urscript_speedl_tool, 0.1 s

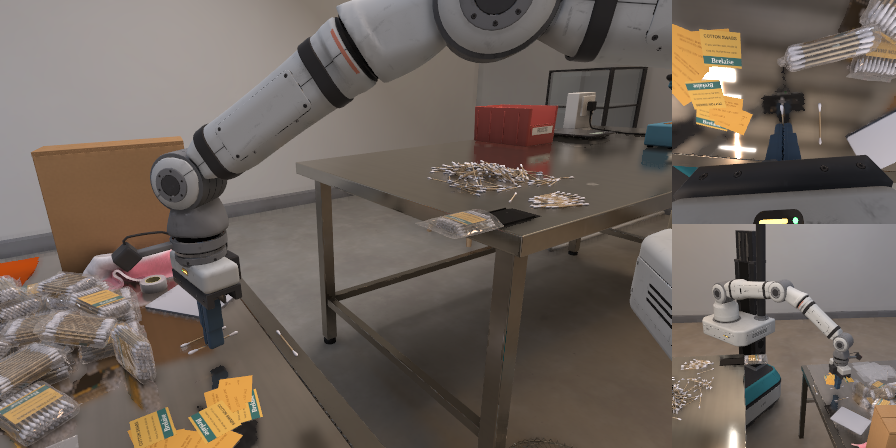R -181 324 500, 0 100 0, -65 0 76, 1. Camera 838, -1 31 95, 100 4 0

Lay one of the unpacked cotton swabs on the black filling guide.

speedl(in_tool([-0.122, -0.051, -0.171, 0.00, -0.01, 0.07]), a=5)
rq_move(254)
